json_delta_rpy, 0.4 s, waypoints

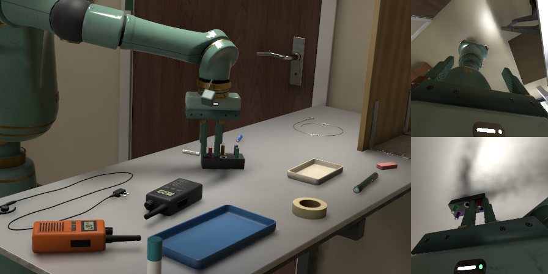R 527 -506 40, 0 0 -100, -100 0 0, 17. L 347 -37 293, 0 0 -100, 0 -100 0, 110. Camera 363 -1884 473, 11 95 -28, 99 -10 5

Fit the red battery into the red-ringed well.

{"right": {"position": {"x": -0.1, "y": 0.1, "z": 8.1}, "rotation": {"roll": -0.1, "pitch": -0.1, "yaw": 0.1}}, "left": {"position": {"x": 0.0, "y": 0.1, "z": -0.2}}}
